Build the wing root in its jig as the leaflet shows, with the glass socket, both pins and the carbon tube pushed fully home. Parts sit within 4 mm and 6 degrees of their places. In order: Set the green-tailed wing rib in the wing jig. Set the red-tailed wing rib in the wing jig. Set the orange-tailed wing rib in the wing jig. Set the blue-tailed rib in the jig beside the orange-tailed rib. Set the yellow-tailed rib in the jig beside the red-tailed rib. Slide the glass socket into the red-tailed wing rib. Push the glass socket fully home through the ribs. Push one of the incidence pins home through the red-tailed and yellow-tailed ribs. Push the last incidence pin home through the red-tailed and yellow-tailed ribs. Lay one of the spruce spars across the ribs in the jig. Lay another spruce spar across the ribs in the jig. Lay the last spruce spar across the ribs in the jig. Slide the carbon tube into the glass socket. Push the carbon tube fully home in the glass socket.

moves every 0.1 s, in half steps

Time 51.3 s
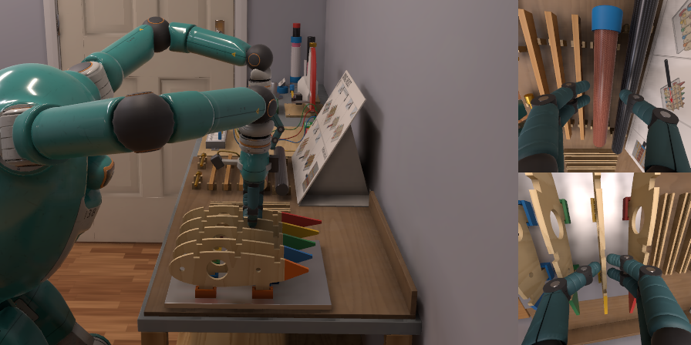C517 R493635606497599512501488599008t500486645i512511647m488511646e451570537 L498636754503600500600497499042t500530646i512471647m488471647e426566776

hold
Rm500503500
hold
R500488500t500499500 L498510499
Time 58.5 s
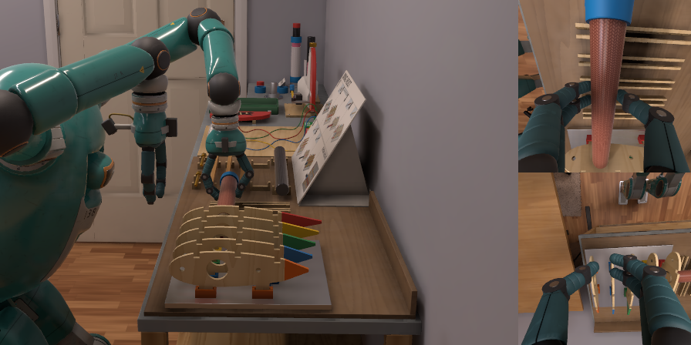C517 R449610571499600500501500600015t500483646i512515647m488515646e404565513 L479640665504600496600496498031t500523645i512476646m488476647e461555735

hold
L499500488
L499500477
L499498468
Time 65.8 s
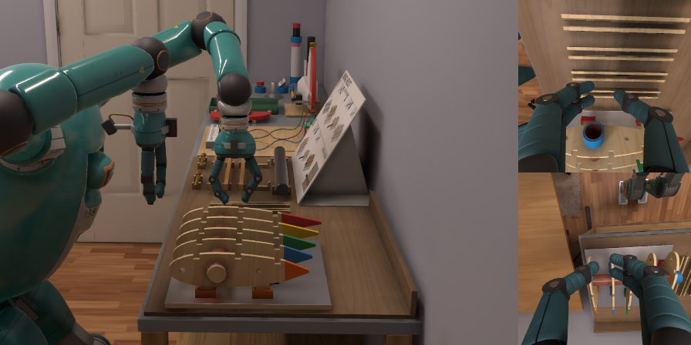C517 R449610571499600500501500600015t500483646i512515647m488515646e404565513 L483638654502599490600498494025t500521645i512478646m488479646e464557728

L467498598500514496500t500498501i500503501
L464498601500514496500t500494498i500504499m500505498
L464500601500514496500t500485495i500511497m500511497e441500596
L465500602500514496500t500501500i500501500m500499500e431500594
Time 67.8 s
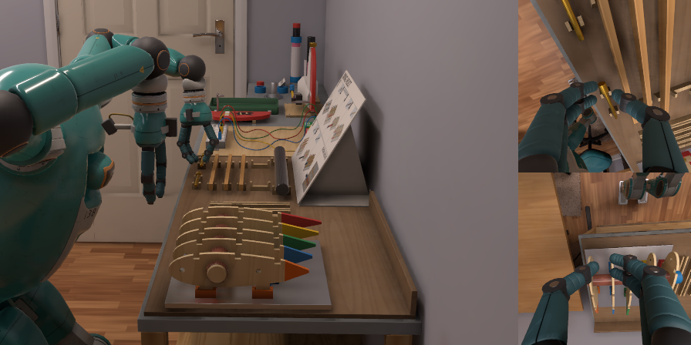C517 R449610571499600500501500600015t500483646i512515647m488515646e404565513 L457642743509599486591486460020t500519645i512482646m488481647e387575786

hold
L501516498
L500530496
L500534496
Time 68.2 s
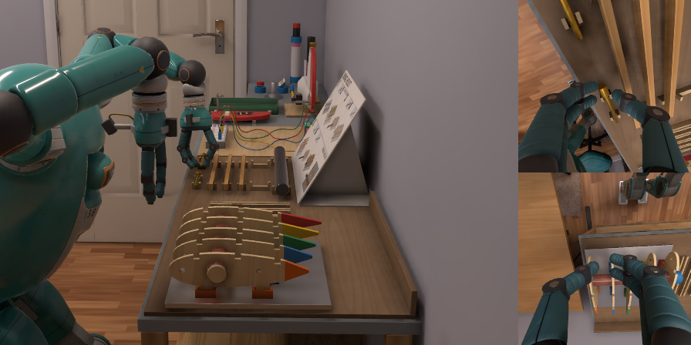C517 R449610571499600500501500600015t500483646i512515647m488515646e404565513 L457647742509599486591487460020t500519645i512482646m488481647e388574786

L500528496
L499524497
L500522500
L499514502
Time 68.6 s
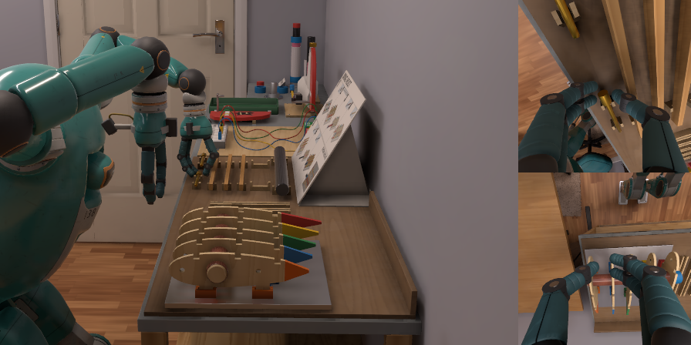C517 R449610571499600500501500600015t500483646i512515647m488515646e404565513 L457651742509599486591486460020t500519645i512482646m488481647e390573786

hold
L500500500
hold
Lt500496500i500503500m500505500
Li500504500
Lt500496500m500505500
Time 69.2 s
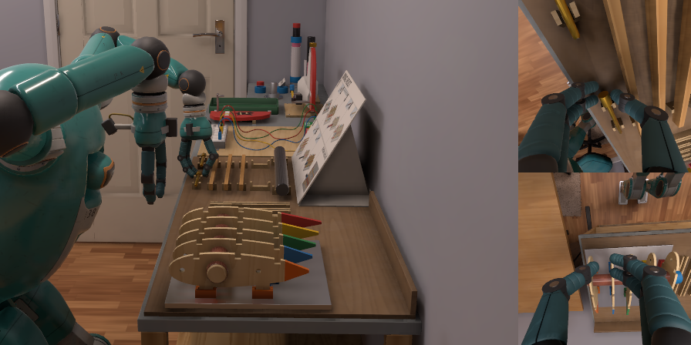C517 R449610571499600500501500600015t500483646i512515647m488515646e404565513 L457652742509599486591486460015t500516645i512484646m488485647e390573786

Lt500496500i500504500m500506500
Lt500495500i500504500
Lt500501500i500504500m500501499
Li500504501m500500499
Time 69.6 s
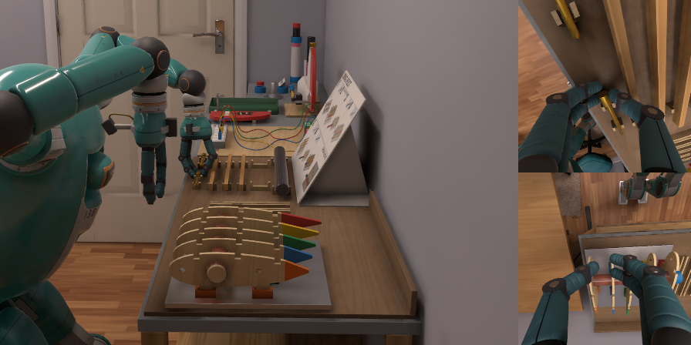C517 R449610571499600500501500600015t500483646i512515647m488515646e404565513 L457652742509599486591486460010t500514646i512488646m488486648e390573786

Li500504501
Li500505500
Lt500496499i500503499m500504499
Lt500487495i500509496m500511496
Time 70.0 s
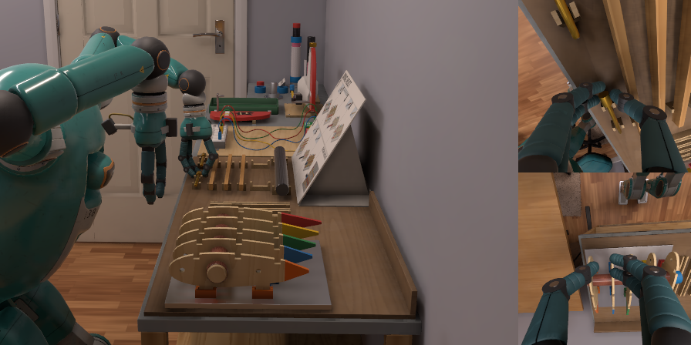C517 R449610571499600500501500600015t500483646i512515647m488515646e404565513 L457652742509599486591486460009t500516646i512493647m488486647e390573786

Lt500479490i500514492m500517493
L500496500t500479489i500514492m500519491
L500482500m500522491
L500464496t500483492i500507497m500523490
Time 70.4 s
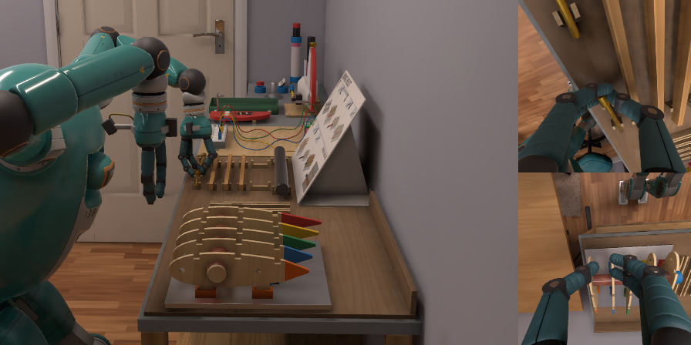C517 R449610571499600500501500600015t500483646i512515647m488515646e404565513 L457650742509599486591486460000t500510643i512503641m488486647e390574786

L502448480i500506497e499506502
L504442459m500523489
L508462431500502500500
L510486410500504500500
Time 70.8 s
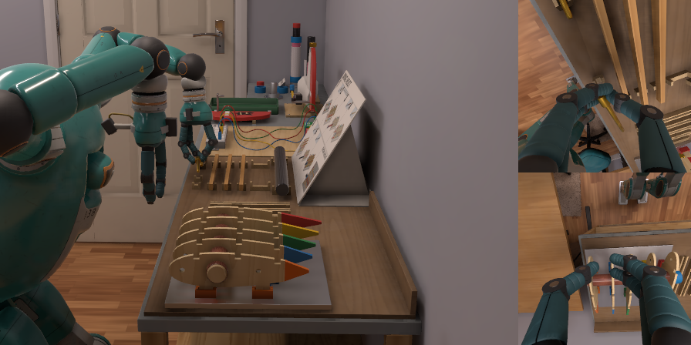C517 R449610571499600500501500600015t500483646i512515647m488515646e404565513 L458640735509599486590486460000t500510644i512503642m488486647e394573786

L510498401498506499500
L511500399499506497500
L510502398m500524489
L509500400498504499500e605462452
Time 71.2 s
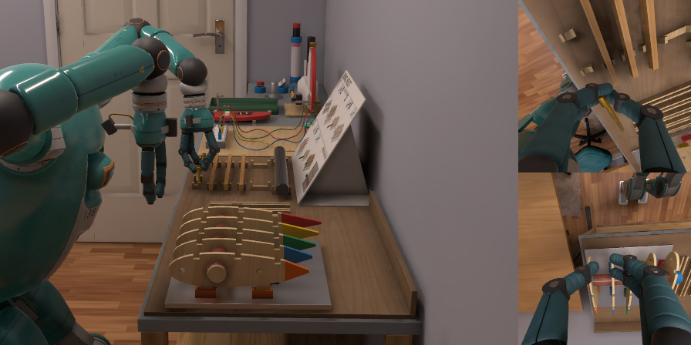C517 R449610571499600500501500600015t500483646i512515647m488515646e404565513 L460640711510599486589485456000t500510644i512503642m488486647e416566780

L510500401e605462441
L511498399500504500500
R500500500 L510500398500504500500
L509500400498504499500
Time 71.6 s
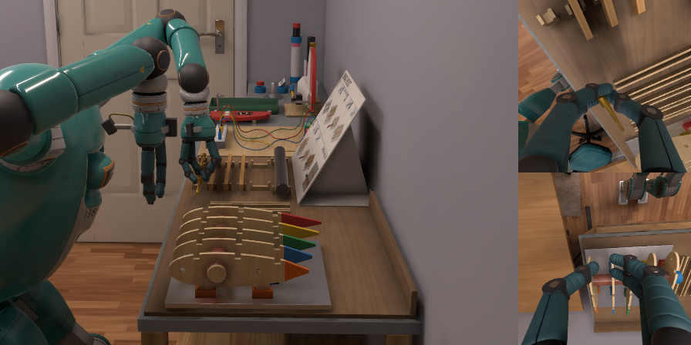C517 R449610571499600500501500600015t500483646i512515647m488515646e404565513 L463639689509599486587485453000t500510644i512503642m488486647e440559766

L509500405498504499500e578480415
L506500410499504497500m500525488e566480413
L504498413e556486414
L505498416498502499500e547492418
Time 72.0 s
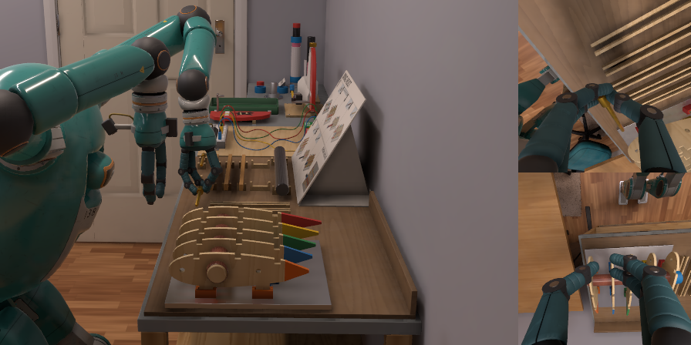C517 R449610571499600500501500600015t500483646i512515647m488515646e404565513 L464639669510599486586485451000t500510644i512503642m488486647e455555746

L503498420e538492421
L501500428
L499500443
L500500459
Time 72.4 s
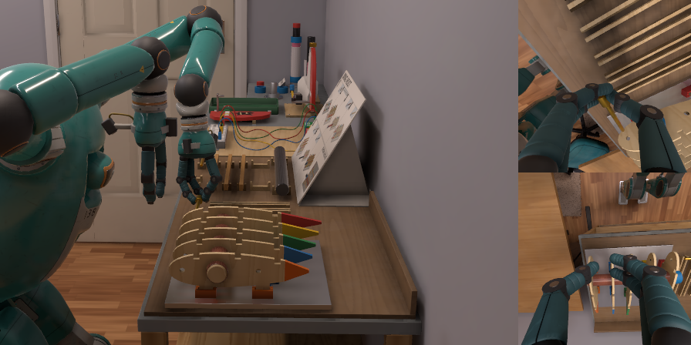C517 R449610571499600500501500600015t500483646i512515647m488515646e404565513 L465639654510598486586484451000t500510644i512503642m488486647e462554730

L500500479
hold
Lt500484493m500525487
hold
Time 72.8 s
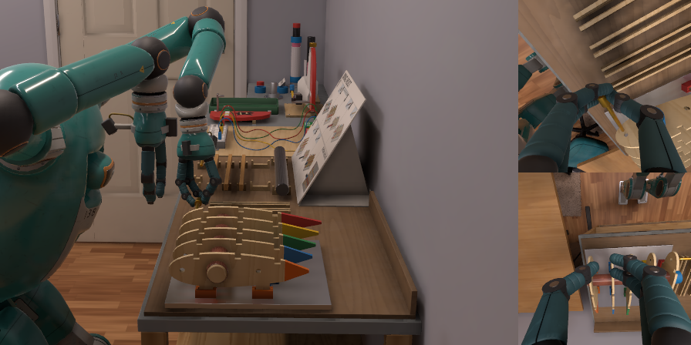C517 R449610571499600500501500600015t500483646i512515647m488515646e404565513 L465639651510598485586484451000t500510644i512503642m488486647e463554728

hold
hold
L501500498
L499500493499498502500
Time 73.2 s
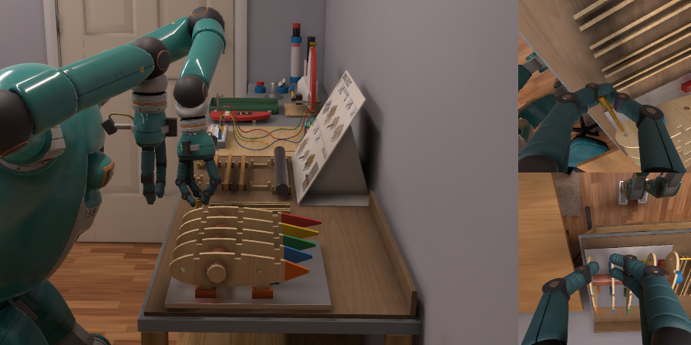C517 R449610571499600500501500600015t500483646i512515647m488515646e404565513 L465639651510598485586484451000t500510644i512503642m488486647e463554728

L499502490
L499502488
L499500488498498499500
L499500488
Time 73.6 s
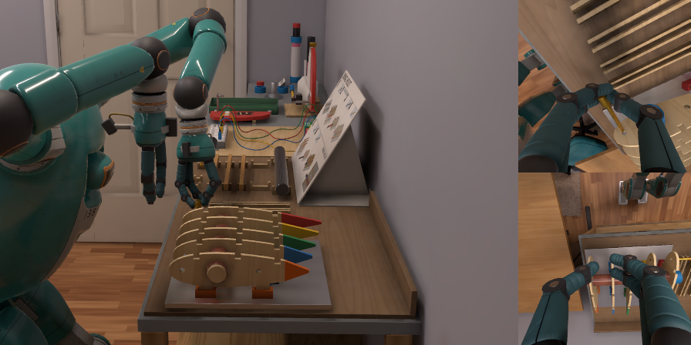C517 R449610571499600500501500600015t500483646i512515647m488515646e404565513 L465640648510598485586484452000t500510644i512503642m488486647e464555726

L499500488499500502500
L499500488
L499500488500500500500
L499500488
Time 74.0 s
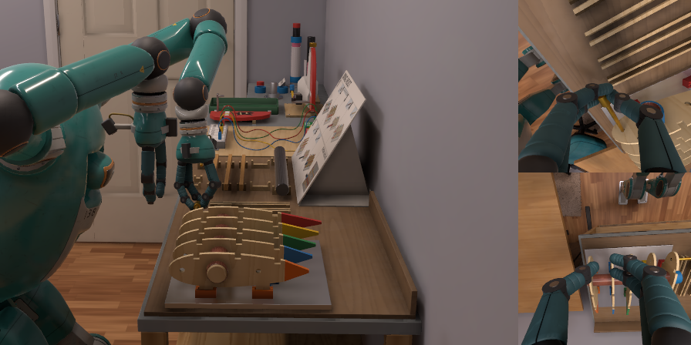C517 R449610571499600500501500600015t500483646i512515647m488515646e404565513 L465640646509598484587485452000t500510644i512503642m488486647e465555724

L499500488
L499500488
L499500488
L499500488i500507497m500526487
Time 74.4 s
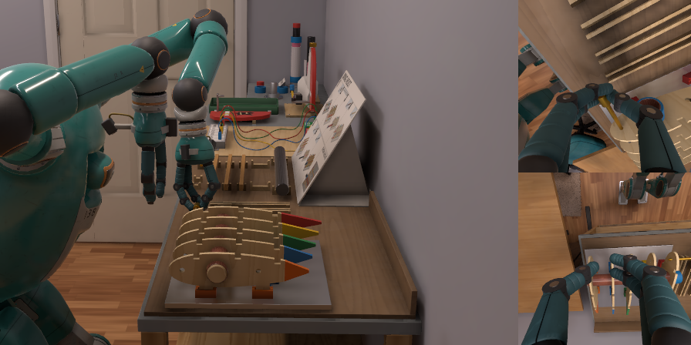C517 R449610571499600500501500600015t500483646i512515647m488515646e404565513 L465640643509598484587484452000t500510644i512503642m488486647e465555721

L501500489
L501500489
L499500488
L499500488
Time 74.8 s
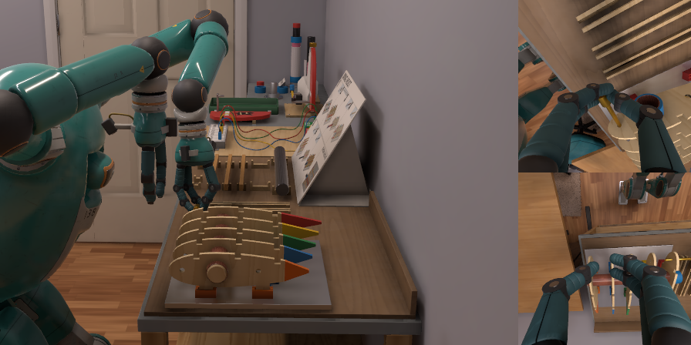C517 R449610571499600500501500600015t500483646i512515647m488515646e404565513 L465640641509598484587484452000t500510645i512504642m488486647e466555718

L499500488e499492486
L499500488e499492486
L499500490e499496488
L499500490e501502489
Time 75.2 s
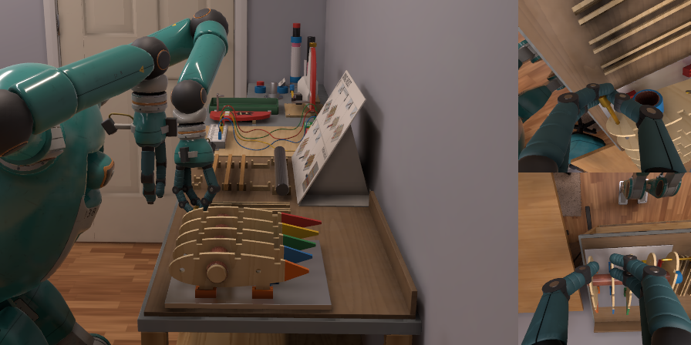C517 R449610571499600500501500600015t500483646i512515647m488515646e404565513 L465640638509598484586484452000t500510645i512504642m488486647e466554716

L499498488
L499498488
L501500489
L501500489
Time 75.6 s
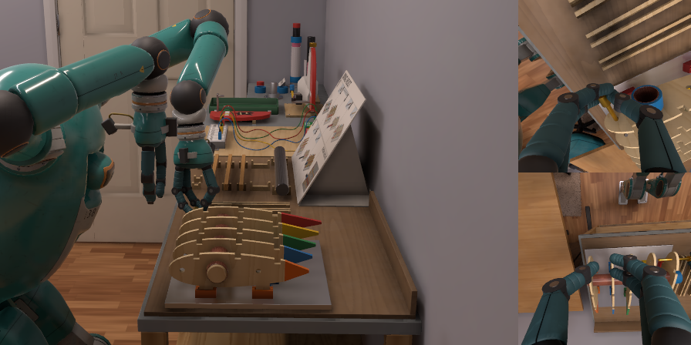C517 R449610571499600500501500600015t500483646i512515647m488515646e404565513 L465639636509598484586484452000t500511645i512504642m488486647e466555713

L499500488
L499500488
L499500488
L499500488
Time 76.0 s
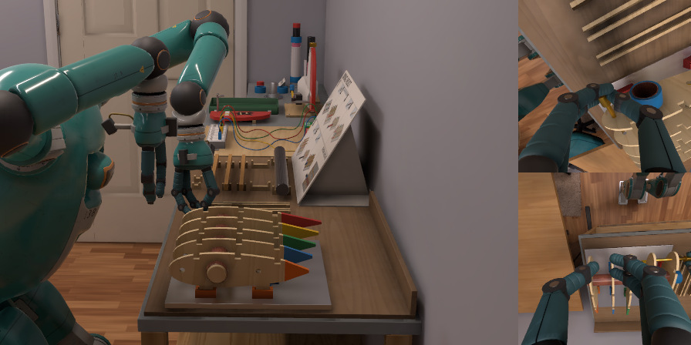C517 R449610571499600500501500600015t500483646i512515647m488515646e404565513 L465640633509598484587484452000t500511645i512504642m488486647e467555711

L499500488
L499500488
L499500488
L499500488
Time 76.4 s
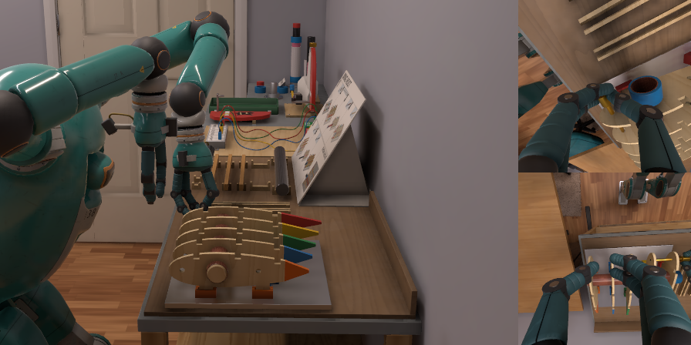C517 R449610571499600500501500600015t500483646i512515647m488515646e404565513 L465640631509598484587484452000t500511645i512504642m488486647e467555708

L499500488m500527486
L501500489
L501500489
L499500488
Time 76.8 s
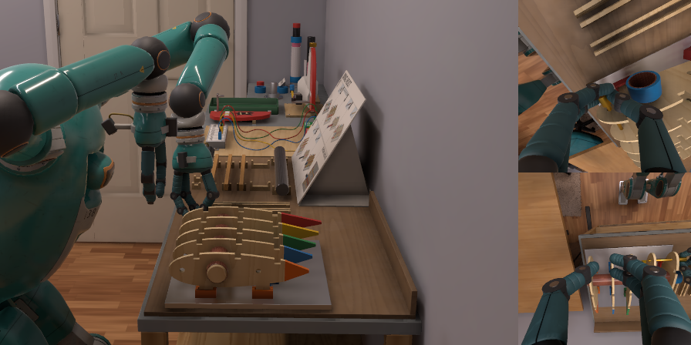C517 R449610571499600500501500600015t500483646i512515647m488515646e404565513 L465640629509598484587484452000t500511645i512504642m488487647e467556706

L499500488
L499500488
L499500490
hold
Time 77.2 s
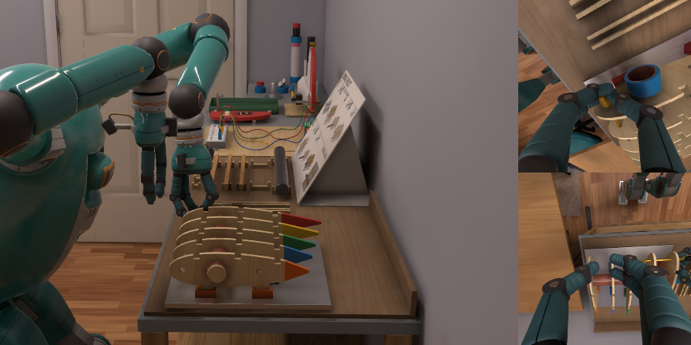C517 R449610571499600500501500600015t500483646i512515647m488515646e404565513 L465640626509598484586484452000t500511645i512504642m488487647e467556704

hold
hold
Lt500490496i500504498m500517493
Lt500498499i500501499m500503499
Lt500501500i500499500m500499500
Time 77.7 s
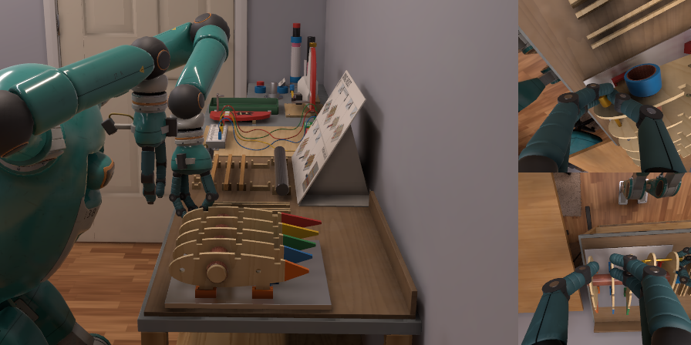C517 R449610571499600500501500600015t500483646i512515647m488515646e404565513 L465640626509598484587484452000t500511645i512504642m488486647e467556704

Lt500502500i500497500m500498500
Lt500503500i500496500m500497500
Lt500506500i500490501m500495499
Lt500508500i500484503m500494499
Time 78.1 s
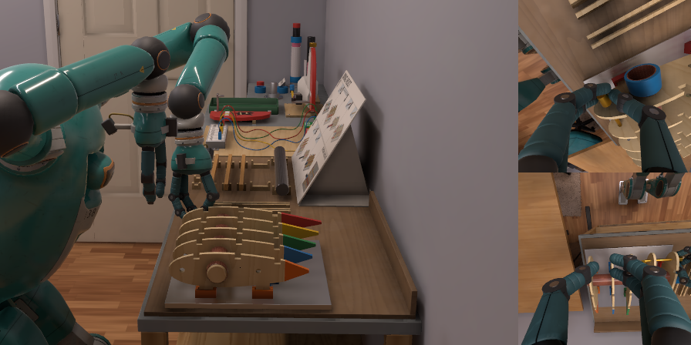C517 R449610571499600500501500600015t500483646i512515647m488515646e404565513 L465640626509598484586484452007t500515645i512499642m488483647e467556704

Lt500504500i500485503m500498499
Lt500502500i500489503m500501500
Li500494502
L501494503i500496501
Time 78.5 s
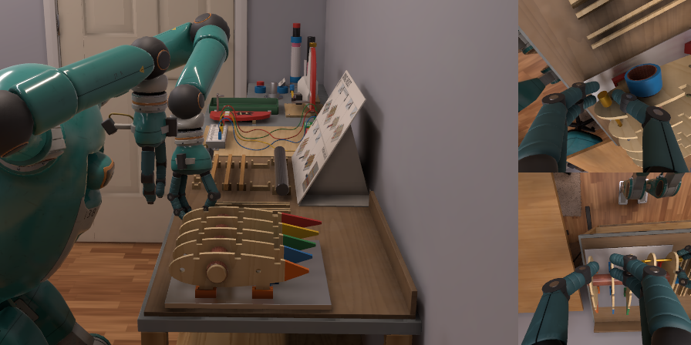C517 R449610571499600500501500600015t500483646i512515647m488515646e404565513 L465640626509598484587484452020t500519645i512485646m488481647e467556704

L501480512t500501501
L501472523
L501478539t500499500
L503486558t500499500
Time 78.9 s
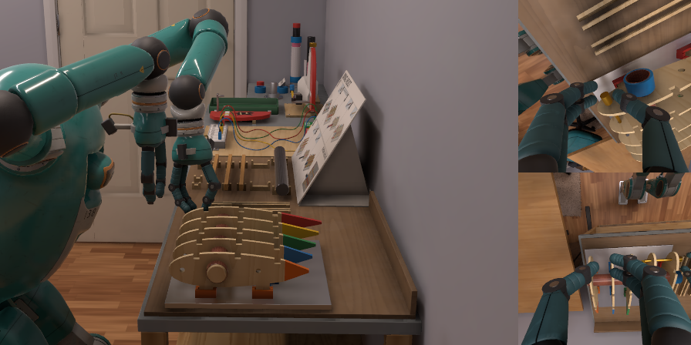C517 R449610571499600500501500600015t500483646i512515647m488515646e404565513 L465635631510598484587484452021t500520646i512482646m488482647e466554710

L502490581e485488578
L500492596e477488597
L497496606e471496605
L497500610502498501500
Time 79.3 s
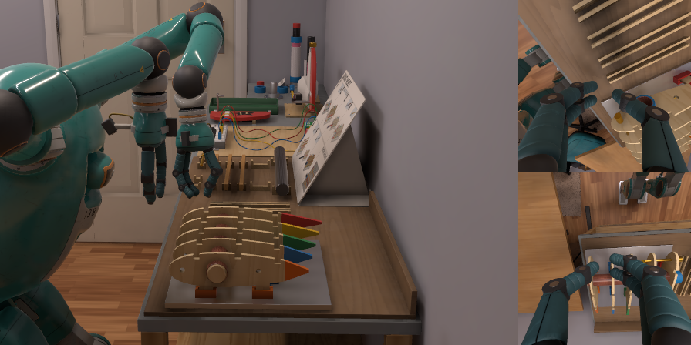C517 R449610571499600500501500600015t500483646i512515647m488515646e404565513 L465633651510598484587484453020t500519646i512482646m488482647e461552730

L498502608
L496504609502498501500
L494504608502498501500e434516605
L496506609502498501500e423516599
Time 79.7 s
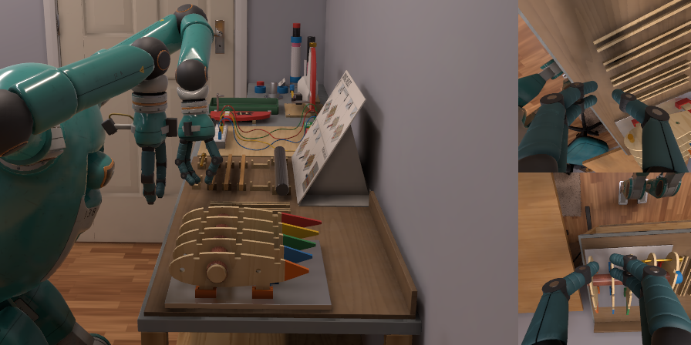C517 R449610571499600500501500600015t500483646i512515647m488515646e404565513 L463634675509598484587484454020t500519646i512482646m488482647e449555754

L496504609502496501500
L494504608
L494506608502498501500
L496504609502498501500
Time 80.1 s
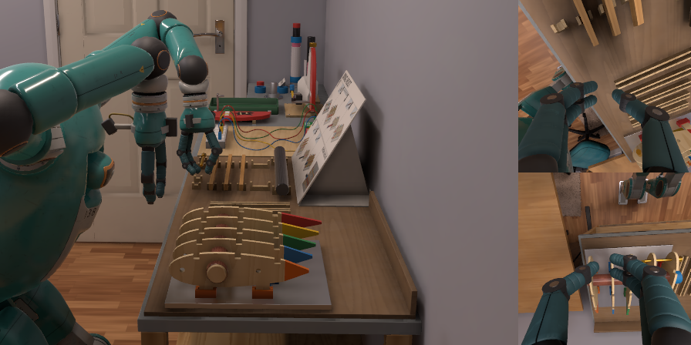C517 R449610571499600500501500600015t500483646i512515647m488515646e404565513 L462635698509598485588485456020t500519646i512482646m488482647e428562774

L495504611
L494504608502498501500
L494504608
L496504609500498500500e403532520
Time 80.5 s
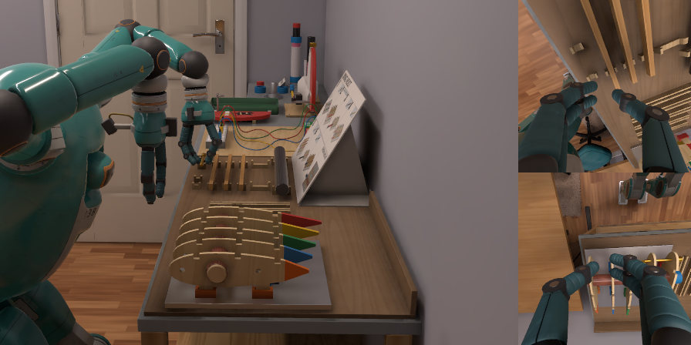C517 R449610571499600500501500600015t500483646i512515647m488515646e404565513 L460636722509598485589485457020t500519646i512482646m488482647e404569784

L495504611500496500500e409530512
L495504606e425524505
L494504608502498501500e436522501
L494504608502498501500e446520498
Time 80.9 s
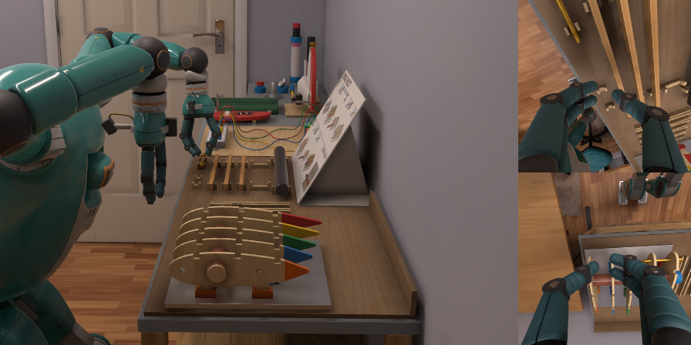C517 R449610571499600500501500600015t500483646i512515647m488515646e404565513 L458637746509598485590486459020t500519646i512482646m488482647e386575786

L496504605502498501500e458512498
L496506600502498501500e470508497
L497508594e479506498
L500512589e485504499
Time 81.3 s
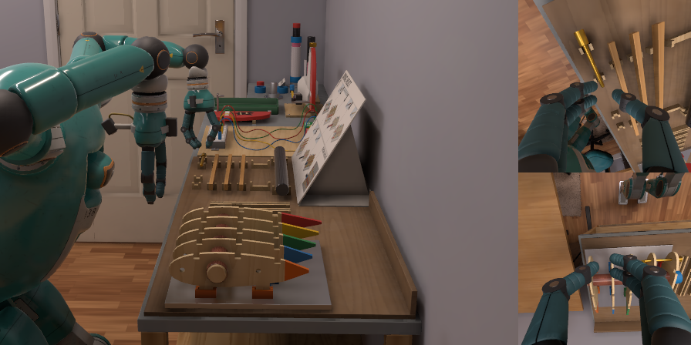C517 R449610571499600500501500600015t500483646i512515647m488515646e404565513 L457639766509599485591486460020t500519646i512482646m488482647e379577785

L502514585e496502500
L501516578
L501512557
L502508538
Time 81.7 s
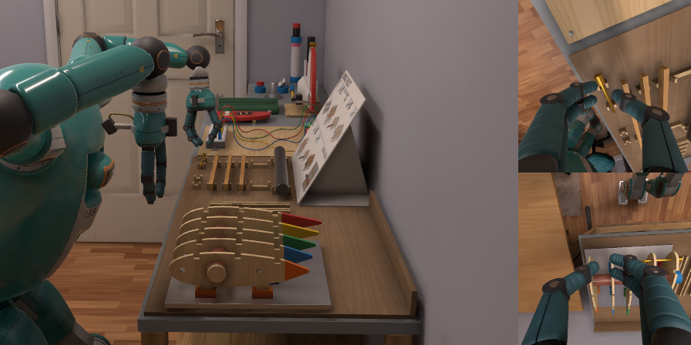C517 R449610571499600500501500600015t500483646i512515647m488515646e404565513 L457642785508599485591486460020t500519646i512482646m488482647e379577785

L502504517
hold
hold
L498516499501498498500
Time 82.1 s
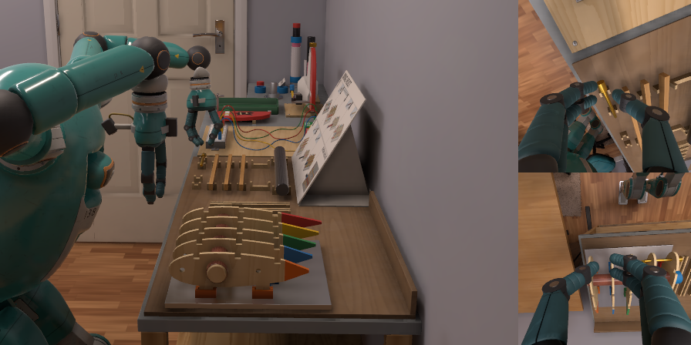C517 R449610571499600500501500600015t500483646i512515647m488515646e404565513 L457643787508599486591487460020t500519646i512482646m488482647e380577785

L498530499
L498532499
L498528499e502506501
L500524500e504510502
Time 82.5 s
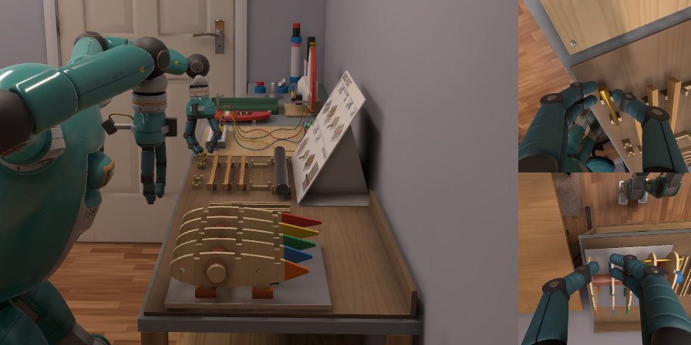C517 R449610571499600500501500600015t500483646i512515647m488515646e404565513 L457649787509599486591486460020t500519646i512482646m488482647e379577785

L500522500e502504501
L500514500
hold
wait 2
Lt500494500i500504500m500505500
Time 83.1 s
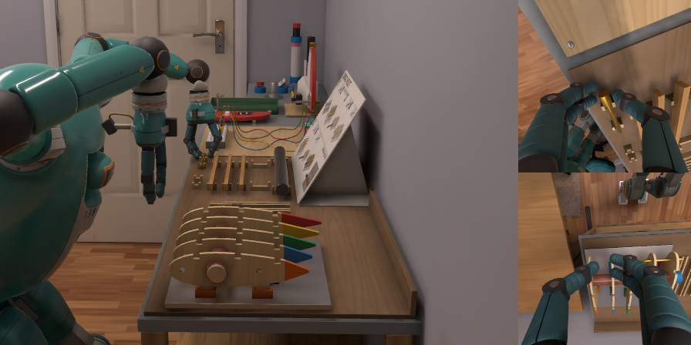C517 R449610571499600500501500600015t500483646i512515647m488515646e404565513 L457652787509599486591486460020t500519646i512482646m488482647e380578785

hold
Lt500494500i500504500m500505500
Lt500494500i500505500m500505500
Lt500499499m500501499
